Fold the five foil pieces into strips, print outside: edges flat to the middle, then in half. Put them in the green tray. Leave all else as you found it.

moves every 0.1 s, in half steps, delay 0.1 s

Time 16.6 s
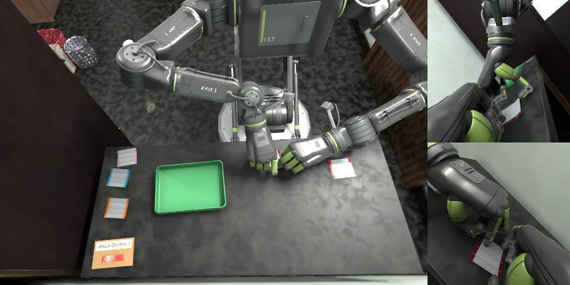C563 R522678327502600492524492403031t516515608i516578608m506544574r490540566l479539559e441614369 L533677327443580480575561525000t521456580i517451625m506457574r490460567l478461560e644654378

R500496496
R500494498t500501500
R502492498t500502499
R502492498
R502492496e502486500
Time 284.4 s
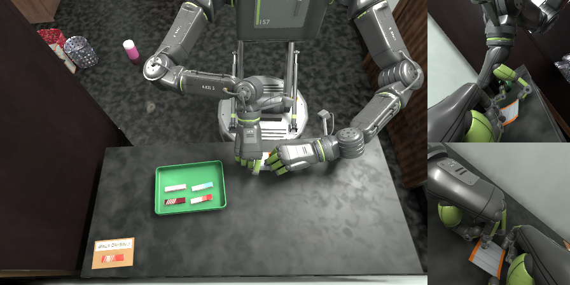C563 R513679329500600492497492400033t516513608i516578608m506543574r490540566l478539560e446646392 L524677327440580491579561512000t521456580i517452625m506457574r490460567l478461560e625657383

R500496498
R500492498t500502499
R500490496
R502490496
R502492494t500501499e498490498
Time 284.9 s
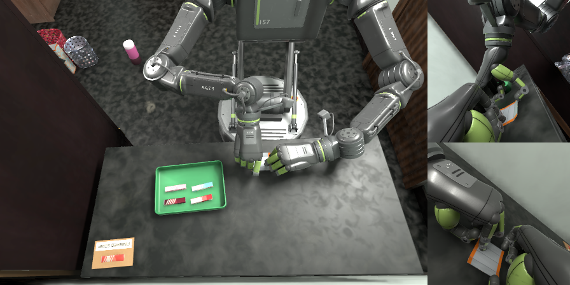C563 R513678328500600492497492400030t516515607i516578608m506543574r490540566l478539560e446645392 L524677327440580491579561512000t521456580i517452625m506457574r490460567l478461560e625657383

R500494494t500501499
R500496492
R500498492
R500498492
R500498494
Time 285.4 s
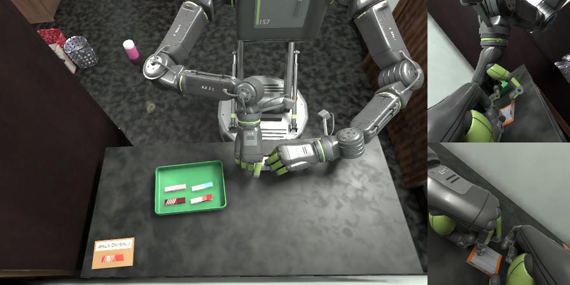C563 R513677326500600492497492400028t516517606i516578608m506543574r490540566l478539560e447643391 L524677327440580491579561512000t521456580i517452625m506457574r490460567l478461560e625657383

R500498494
R500500494 Li500500499
R500500494t500499500
R500502496 Li499500499
R500504496 Li499499500
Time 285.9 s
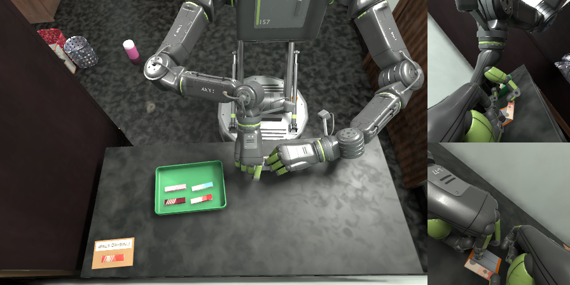C563 R513677324500600492497492400029t516517606i516578608m506543574r490540566l478539560e447643390 L524677327440580491579561512000t521456580i517451625m506457574r490460567l478461560e625657383

R500508498t500499500
R500512498 Li499499500
R500516500 Li499499500
R500522502
R500532502 Li499498500
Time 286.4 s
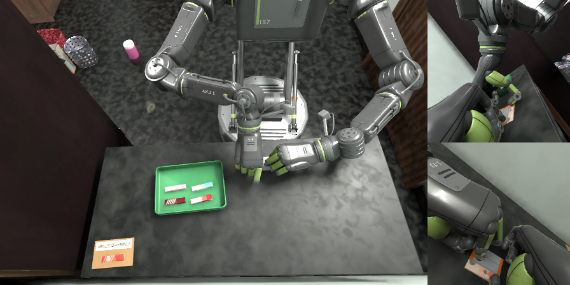C563 R513679323500600491497491400029t516516607i516578608m506543574r490540566l478539560e448645391 L524677327440580491579560512000t521456580i517451625m506457574r490460567l478461560e625657383

R498534500
hold
hold
Rt502497501
Rt503497501
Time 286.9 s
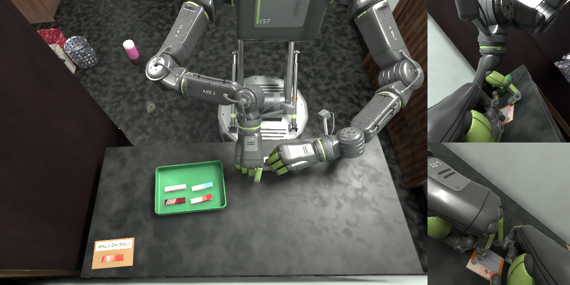C563 R513679323500600492497492400028t514518606i516578608m506543574r490540566l478539560e448645391 L525677327440580491579560512000t521456580i517450625m506457574r490460567l478461560e625658383

hold
Rt503497501
hold
R498534500t503497501
Rt504496501
Li499498500
hold
hold
Rt504496501
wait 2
Rt505496501
L498504500
L496490500
L496482500
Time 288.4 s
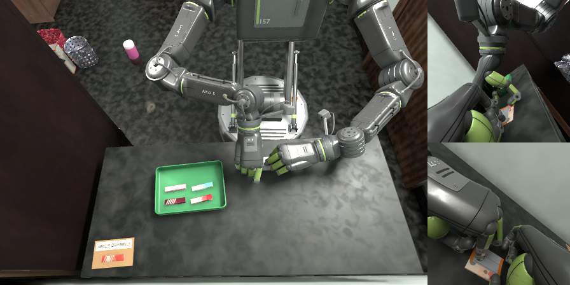C563 R513679323500600492497492400029t516517607i516578608m506543574r490540566l478539560e448645391 L525677327441580491579560512000t521456580i517450625m506457574r490460567l478461560e625657383

L500482498i499498500
L500488504i500498501
Rt504496502 L496494516i500499500
L490504522i500499500
L488514512i500501500
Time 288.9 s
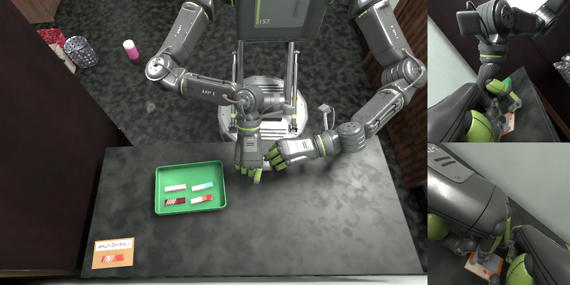C563 R513679323500600492497492400029t516517607i516578608m506543574r490540566l478539560e448645391 L524674330441580492579560512000t521456580i517453624m506457574r490460567l478461560e626656383

L492520502500500500500i500498501
L498526498i500498501
R500530504t503496501 L502522498
R500520504 L504518500
R500508504t503495501 Li500502499
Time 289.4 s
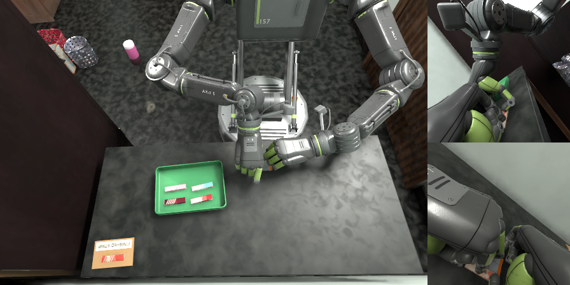C563 R513679323500600492497492400029t517517607i516578608m506543574r490540566l478539560e448645390 L523677331440580491579561511000t521456580i517450625m506457574r490460567l478461560e626658384

R500498504 L498516498
R496490508t502495501 L498514498i500503499
R488486512500500500500t500497500 L498510498i501508498
R484486510502500500500t498502499 L498508498
R490492506t497504499 Li500504499
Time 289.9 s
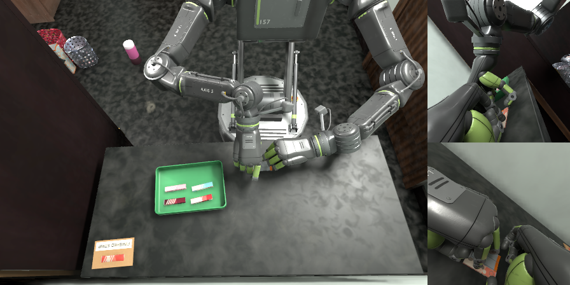C563 R511677325500600493497493400034t519512608i516578608m506543574r490540566l478539560e447644391 L523677331440580492579561511000t521456580i517451625m506457574r490460567l478461560e626658384

L500510500i500503499
hold
hold
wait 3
R502498500
hold
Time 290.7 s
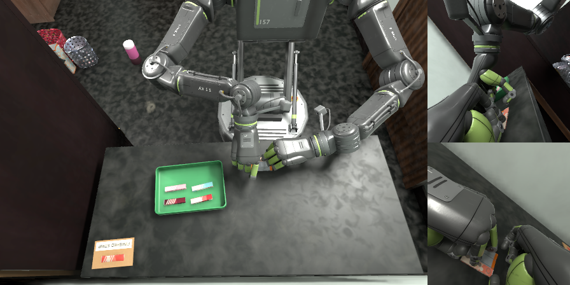C563 R510676325500600493497493400030t516516607i516578608m506543574r490540566l478539560e446644392 L522677330440580492579560511000t521456580i517452625m506457574r490460567l478461560e626658384

R500498500
hold
R500500500502500500500
R508506498512496500500
R516510498522494500500 L502512500i500504499
R512510498526496500500
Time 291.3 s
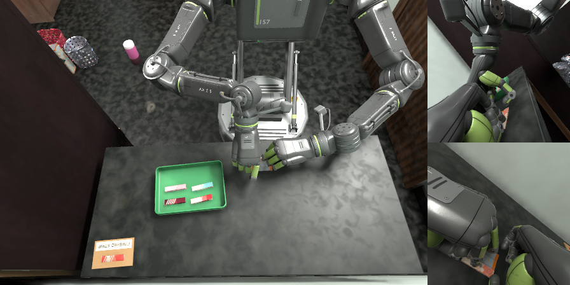C563 R512677325500600499499499400030t516516607i516578608m506543574r490540566l478539560e449643390 L522677331440580491579560511000t521456580i517452625m506457574r490460567l478461560e626658384

R506508500522498500500e518490488
R500504506514500500500e506488494
R498500510
R498502512
R500502512 Li501505498
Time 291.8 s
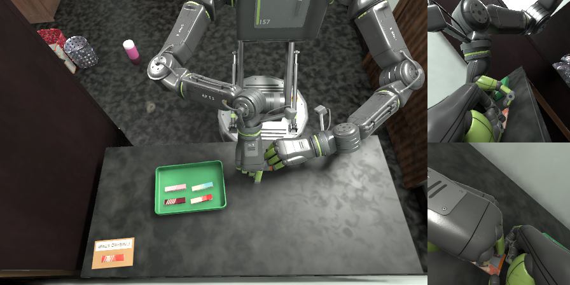C563 R513679326500599513500513401030t516516607i516577607m506543574r490540566l478539560e451641388 L523677331440580492579561511000t521456580i517451625m506457574r490460567l478461560e626658384

R500500510
Li501506498
Li500504499
Li500505498
Li501506498
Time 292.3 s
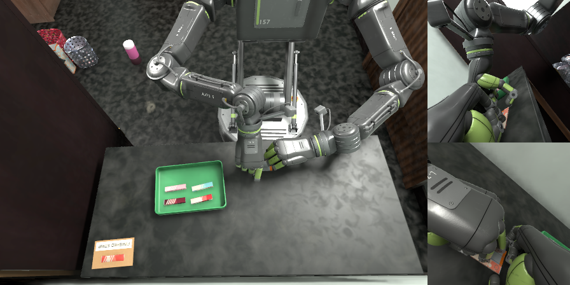C563 R513679327500599513500513401030t516516607i516578607m506543574r490540566l478539560e450641388 L523677331440580492579561511000t521456580i517451625m506457574r490460567l478461560e626658384

Ri500498501
R500498504 Li500504499
R500494504 Li501505498
R500494504i500498500
R500492504 Li500504499
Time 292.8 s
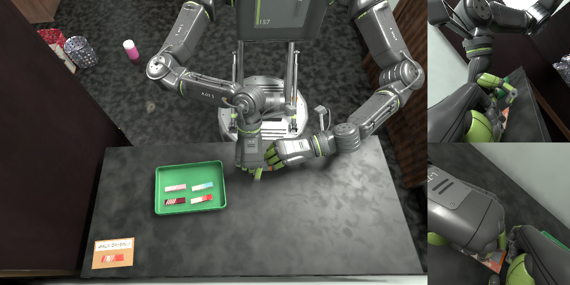C563 R513678328500599513500513401030t516516607i516579609m506543574r490540566l478539560e450641388 L522677330440580492579561511000t521456580i517453624m506457574r490460567l478461560e626658384

R500492506i500497499 Li500504498
R500492506 Li500503499
R500492508i500496499 Li501505498
R500494510 Li500504499
R500496510i500496499 Li501506498
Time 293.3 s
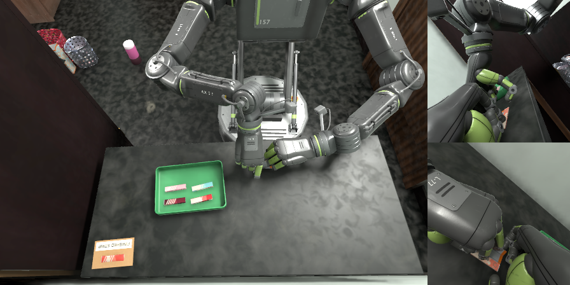C563 R513676329500599513500513401030t516516607i516578607m506543574r490540566l478539560e450641388 L523677331440580491579561511000t521456580i517451625m506457574r490460567l478461560e626658384

R500498508
R500500508i500499500
R500500508
R500500508i500501500
R498500508
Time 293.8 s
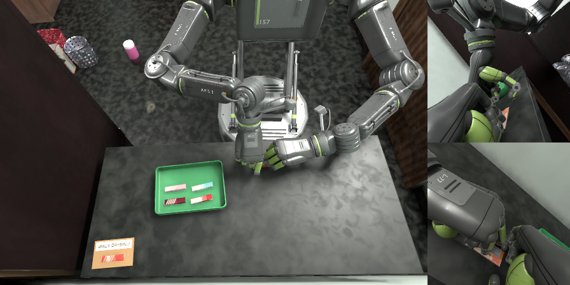C563 R513676331500599513500513401028t516516607i516575607m506543574r490540566l478539560e449641389 L523677330440580491579561511000t521456580i517452625m506457574r490460567l478461560e626658384

R498502508i500502500
R500506508 Li501506498
R500508506i499501501
R500510504
R500514502
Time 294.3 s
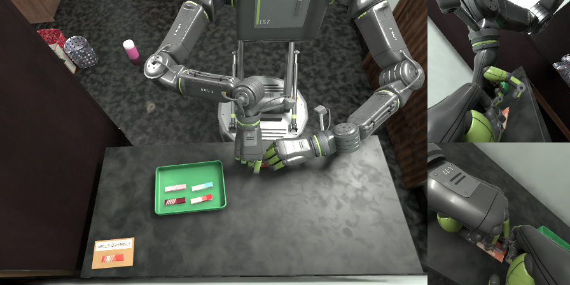C563 R513678333500599513500513401030t516516607i516577608m506543574r490540566l478539560e448642390 L523677330440580491579561511000t521456580i517452625m506457574r490460567l478461560e626658384

R502526502
R502538504i499502501
R502538506
hold
R502532506508498502500i498505506
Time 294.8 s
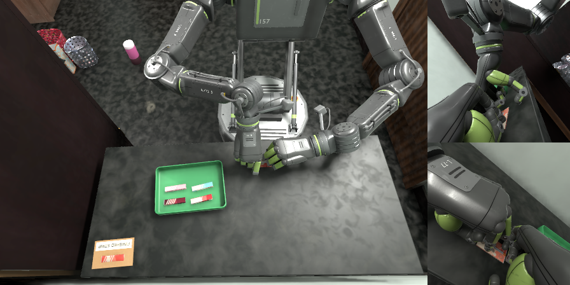C563 R513680332501600509499509400028t516516607i517575603m506543574r490540566l478539560e447644391 L523677331440580491579560511000t521456580i517452625m506457574r490460567l478461560e626658384

Ri498505507
Ri498506507 L500510498
Ri498507508 L500500498
Ri498508508 L500488498
R502534508i497509508 L502484498
Ri497511508 L504484496i500502499e506484496
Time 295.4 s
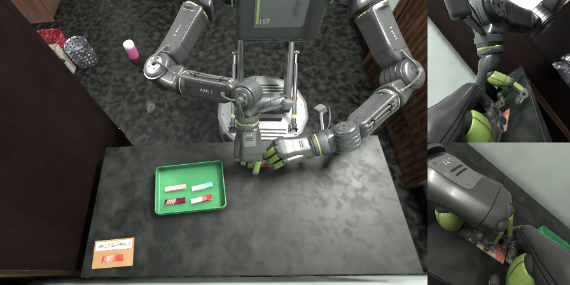C563 R513680332501600508499508400028t516516607i517573605m506543574r490540566l478539560e447644391 L522675331441580491579560512000t521456580i518456623m506457574r490460567l478461560e626657384

L508492480500496500500i500499500
Ri497512508 L512500462500494500500
Ri497512507 L508508470
L500514488i500498501
Ri497513507 L498522496
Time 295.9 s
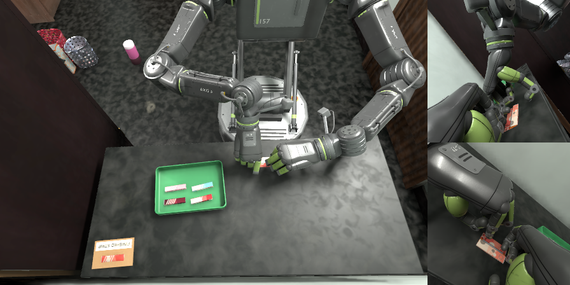C563 R513680332501600508499508400028t516516607i517574606m506543574r490540566l478539560e447644391 L524675326441580490579560513000t521457580i518456623m506457574r490460567l478461560e625656383

R502534508 L502524498
R502522506i497513507 L504520498i499498501
R502508504i497513507 Li499498501
R502498500 L502518498
R500494498506498502500i498511504
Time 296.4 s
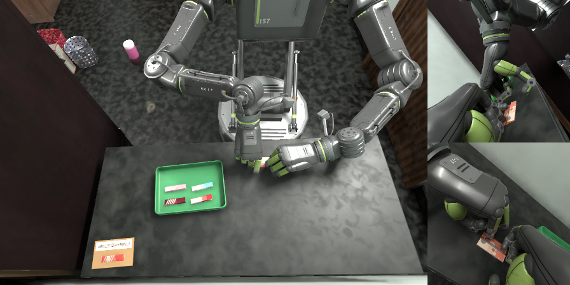C563 R513678333500600510500510400030t516516607i516578609m506543574r490540566l478539560e447643390 L525677326440580490578561513000t521456580i517451625m506457574r490460567l478461560e624658383

R498492494496496500500 L498514498
R498494488484494500500i499505500 L496508496
R502496482480486500500i501495498
R506498480482480498500i502491496 Li500502499
R504498486488486498500i502492497 Li500503499
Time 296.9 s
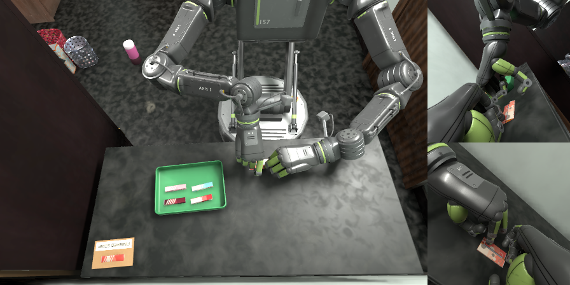C563 R513677329500600500508500400033t516516607i515584611m506543574r490540566l478539560e446643391 L524677325440580490579560514000t521456580i516448626m506457574r490460567l478461560e624658383

hold
Ri500498499 Li501505499
hold
L500506504
R500496510 L502508514i501508497
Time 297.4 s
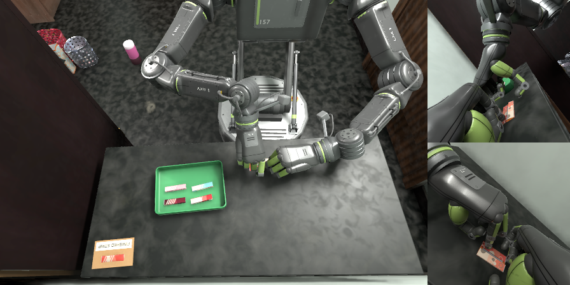C563 R514677327500600496512496401030t516516607i516577608m506543574r490540566l478539560e445644392 L524677325440580490579560514000t521456580i517449626m506457574r490460567l478461560e624658383

R502494522500498500500 L504508526500504498500i501508497
R502494532 L504508536500506498500
R502498538500502500500e488496506 L504510542502508498500i501505498
R502500540 L506512544502510498500i501505498e520502510
R502500540 L506512546500510498500
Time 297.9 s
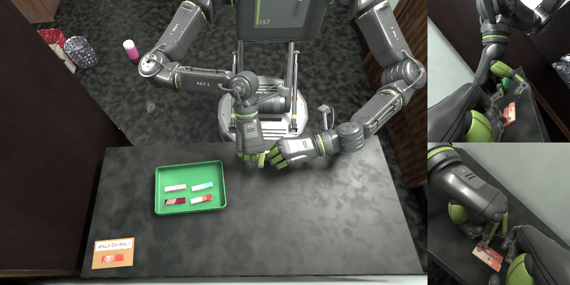C563 R514676335501600496512496401030t516516607i516577608m506543574r490540566l478539560e443643393 L525677332440580492579560510000t521456580i518454624m506457574r490460567l478461560e628658385

R502500540 L504512544500508498500
R504500540 L504512544502508498500
R502504532 L504512538502508498500
R500506522 L504512530502506498500
R500506512 L502512520
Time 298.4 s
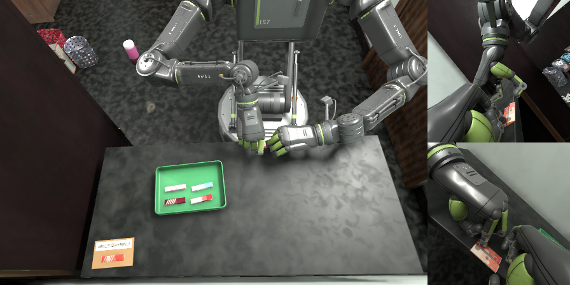C563 R515677344501600496511496401030t516516607i516577608m506543574r490540566l478539560e440644395 L526677342440580496580560505000t521456580i518455624m506457574r490460567l478461560e633658388

L500512510500502498500i500501500
R500498502
Li500502499
Li500501499
hold
R502502500500502500500
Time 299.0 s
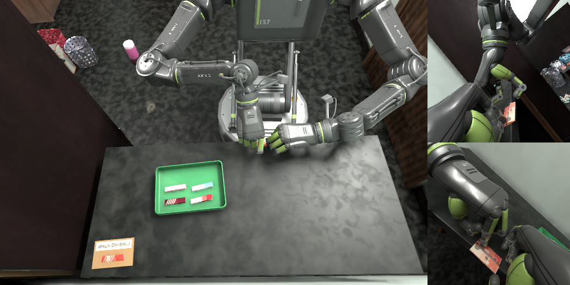C563 R515678345501600496512496401030t516516607i516577608m506543574r490540566l478539560e440645396 L527677343440580496580560504000t521456580i518454624m506457574r490460567l478461560e633658388

R510508498500508500500
R514512496500510500500 L500514504
R508508494
R500502494 Li499500500
R498500492
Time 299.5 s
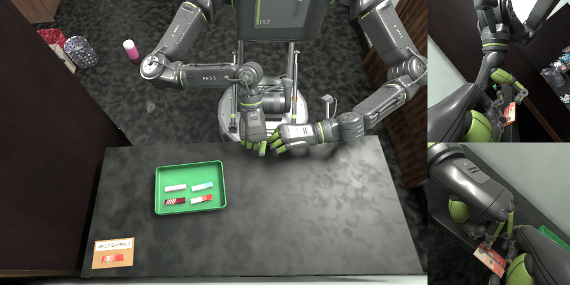C563 R517680344500600496506496400030t516516607i516577608m506543574r490540566l478539560e443646394 L527677343440580496580560504000t521456580i518454624m506457574r490460567l478461560e633659388

R500498492
R500496494 Li499500500
R500494498
R498494500t500501499
R498492500 Li500500499
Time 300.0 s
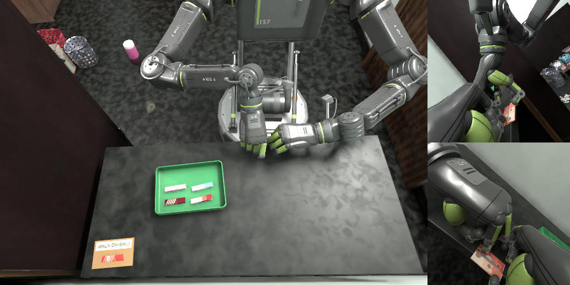C563 R517679342500600496507496400030t516516607i516577607m506543574r490540566l478539560e443646394 L527677343440580496580560504000t521456580i517452624m506457574r490460567l478461560e634659388

R498490498
R500492498
Rt499501499
hold
hold
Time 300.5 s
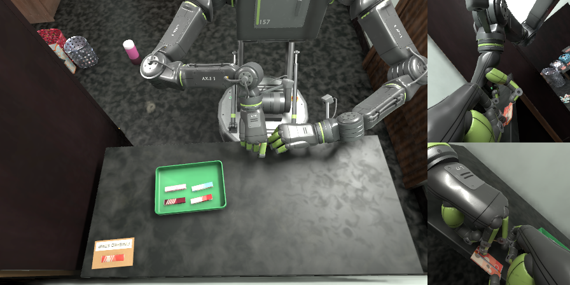C563 R517678342500600496507496400029t516516607i516577607m506543574r490540566l478539560e443645394 L527677343440580496580560504000t521456580i517453624m506457574r490460567l478461560e633659388

hold
hold
Li499499500
Rt499500500 Li499498500
R498498498 Li499497500
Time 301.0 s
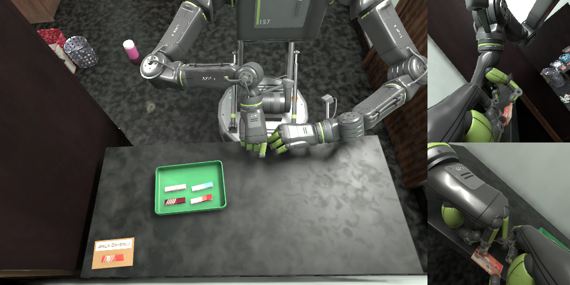C563 R517678342500600496507496400029t516517607i516577607m506543574r490540566l478539560e443645394 L527677343440580496580560504000t521456580i517453624m506457574r490460567l478461560e633659388

R498494494
R498492492 Li499496501
R498494490 Li499496501
R498496490 Li499495501
R498498488 L496512504i499495501
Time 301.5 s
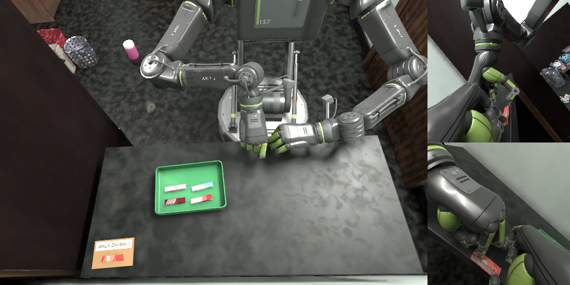C563 R517677341500600496507496400030t516516607i516577607m506543574r490540566l478539560e444645393 L527677343440580496580560504000t521456580i517452624m506457574r490460567l478461560e634659388

R498502488t500501500 Li499495501
R498502490 Li499494501
R498500494
Ri500499500
R498500512500504500500t500503499 Li498493501
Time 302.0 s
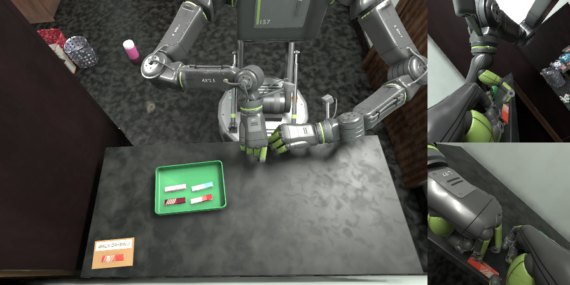C563 R516676338500600496507496400029t516516607i516577607m506543574r490540566l478539560e444644393 L527677343440580496580560504000t521456580i517451625m506457574r490460567l478461560e634659388

R498498530502510500500t501505499i501496499m500500498r500500498l501500498 L496510506
R498500542508514500500t501507499i501494499m500500497r500500497l501500497
R498500546514516500500t501506499i501494499m500500497e508494494 Li499497500
R498500534514512500500t500505499i500496499m500500497r500500497l501500497
R500498514t500497501i500502501m500500503r500500503l500500502
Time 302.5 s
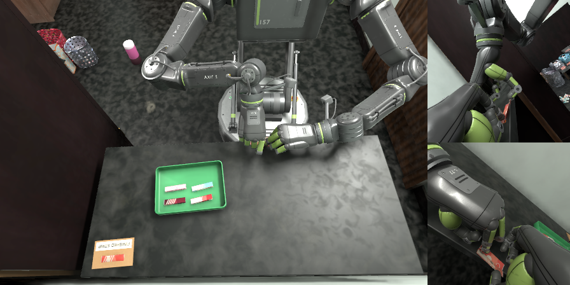C563 R516677346500600502497502400020t516523606i517571606m506543571r491540564l479539557e445645392 L527677343440580496580560504000t521456580i516446626m506457574r490460567l478461560e633659388

Rt500496501r500500502 Li500500499
hold
Rr499500501 Li500501499
R500498502 Li500502499
Li500502499
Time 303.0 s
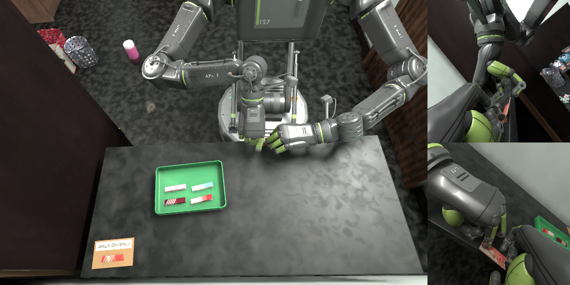C563 R516677347500600505495505400023t516521606i517573607m506543574r490540565l479539559e445644392 L526677343440580496580560504000t521456580i516447626m506457574r490460567l478461560e633659389

Li500502499
Li500502499
hold
hold
Li500501499
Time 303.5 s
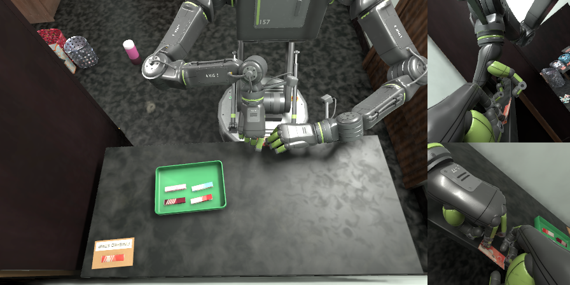C563 R516677348500600505495505400023t516521606i517573607m506543574r490540566l479539559e445644392 L526677343440580496580560504000t521456580i517449625m506457574r490460567l478461560e633659389

Li500501499
hold
hold
hold
hold
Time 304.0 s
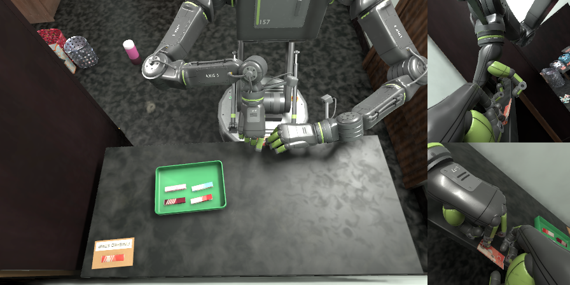C563 R516677347500600505495505400023t516521606i517573607m506543574r490540566l479539559e445644392 L527677343440580496580560504000t521456580i517450625m506457574r490460567l478461560e633659388

hold
R496506504502508500500 Li500499500
R492512506504514500500
R494516504504510500500
R498516502 L500508502
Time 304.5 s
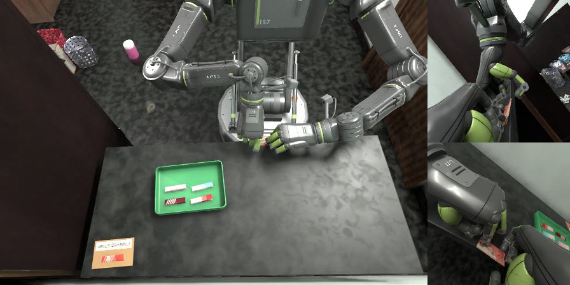C563 R515679348501600507489507401023t516521606i517573607m506543574r490540566l479539559e446645392 L527677343440580496580560504000t521456580i517450625m506457574r490460567l478461560e633659388

R500510502 L498500502
Ri499501502 L496488502
L500480502i499498500
Ri499502503 L506474504
L508478520i500499500e520484504
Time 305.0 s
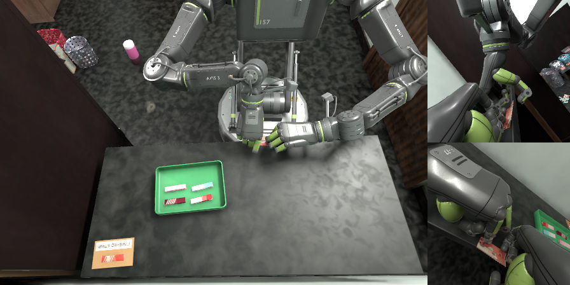C563 R515680348501600506488506401022t517521606i517571606m506543574r490540566l479539559e446646392 L527674343440580497580560504000t521456580i517453624m506457574r490460567l478461560e633657388

Ri499503503 L506488538e526486510
Ri499503503 L502502540i500499500
Ri499504503 L500510532i500499500
L498516520i500499500
Ri499504504 L494518508i500499500
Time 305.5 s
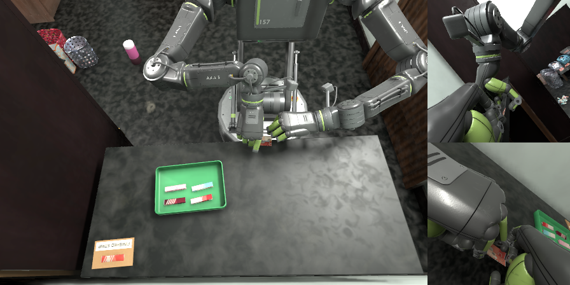C563 R515679348501600506488506401022t517521606i517572607m506543574r490540566l479539559e446646392 L528674351440580497580560504000t521456580i518455624m506457574r490460567l478461560e639655390

R498500504 L494512500i500499500
R498492502 L496506496
R498492498494500502500i499504503 Li499497501
R498494496484500502500 L500498498
R500496496480500502500i499501500 L500498498i500498501
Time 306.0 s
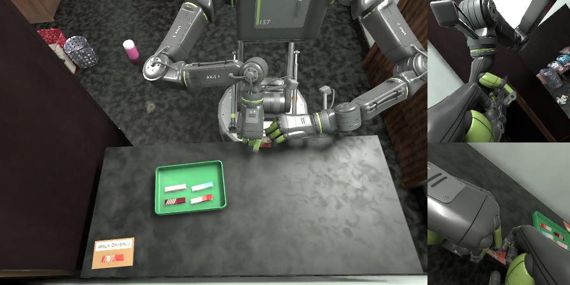C563 R515678347500600503488503401024t517521606i516575610m506543574r490540566l479539559e446645392 L527677351440580497580560504000t521456580i518455624m506457574r490460567l478461560e638657391

R500496494480500502500i500498498 L500498498i500498501
R498498490486500502500i501497497 L500498498
R498502486492500500500 L498498494
R498502482496498500500 L498498490500498500500
R498500480498496500500 L498498486500496500500
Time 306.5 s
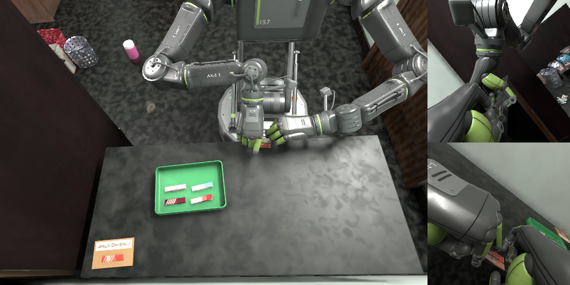C563 R515678344499599490488490401023t516520606i517573608m506543574r490540566l479539559e445646393 L527677349440580497580560504000t521456580i518453624m506457574r490460567l478461560e637657390

R500498478498494500500 L500498482500494500500
R500498476500494500500 L500498480500492500500
R500498474500492500500 L500498478500492500500
R502498474498492500500 L498498476500492500500i499499500
R500498476498492500500e498490498 L498498478500492500500
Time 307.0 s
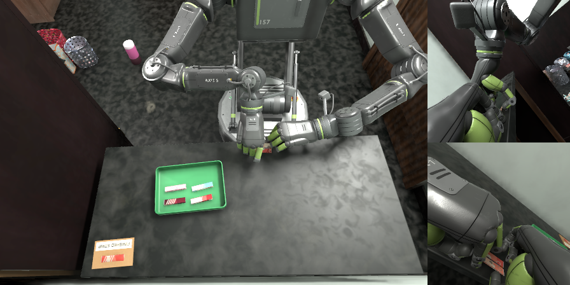C563 R515679337499599490495490401023t516520606i517573608m506543574r490540566l479539559e445646393 L526677343441580493580560509000t521456580i518453624m506457574r490460567l478461560e636657389

R500498482500494500500 L500498484500494500500
R500498490500496500500 L500498490498496500500
R502498496 Li499497501
R500492502504500500500 L500500502500498500500
R500488510510500500500 L500500506i499497501
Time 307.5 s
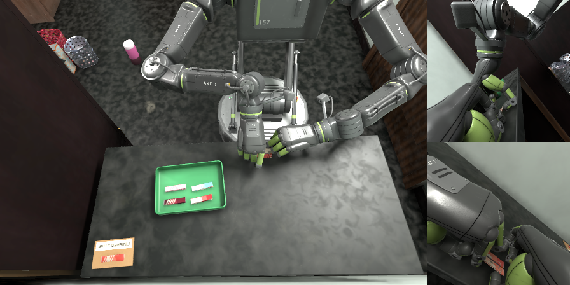C563 R515679333499599490499490401023t516520606i517573608m506543574r490540566l479539559e445645392 L526676340441580490579560512000t521456580i517453624m506457574r490460567l478461560e635657388

R500488520518500500500 L500500508i499498501
R500492524524500500500 L500500508
R500494516518500500500 L500500506
hold
hold
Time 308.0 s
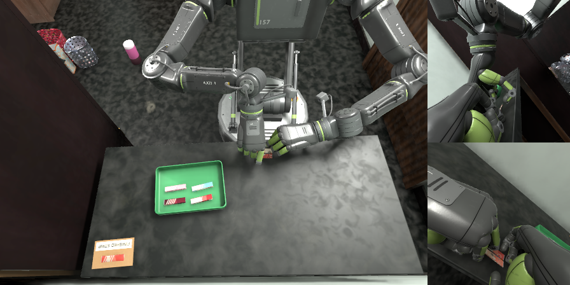C563 R515677337500600505498505400023t516520606i517573608m506543574r490540566l479539559e446642391 L526677341441580490579560513000t521456580i517451625m506457574r490460567l478461560e636657389

Li499500500
R498500502 Li500501500
R496506502502504500500
R494512502504508500500
R496518502
R498518502 Li500502499
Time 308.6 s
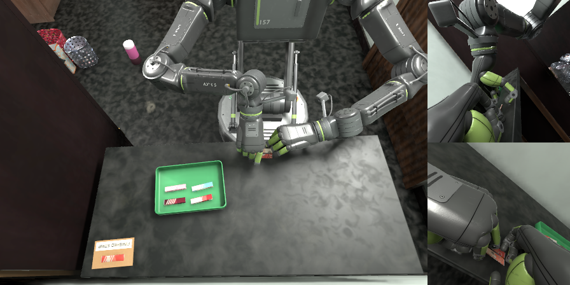C563 R514679338500600507495507400023t516520606i517573608m506543574r490540566l479539559e446643391 L526677341441580490579560513000t521456580i517451625m506457574r490460567l478461560e636657389

R498512502 L496500500500504500500
R498510504502500500500 L492500498500508500500i500502499
Ri499501502 L494498494500506500500i500499500
Ri499502503 L496498490e492494492
L498494488
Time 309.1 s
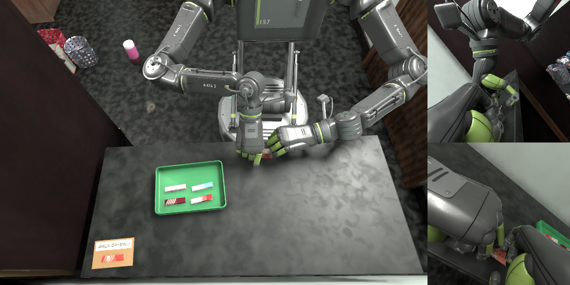C563 R514680337501600506495506400022t516521606i517572606m506543574r490540566l479539559e446644391 L526677340441580493579560510000t521456580i517452624m506457574r490460567l478461560e633658388

Ri499503504 L498490490i500503500
L500488490i500502500
L502486490
Ri499504504 L502488488
L502490486
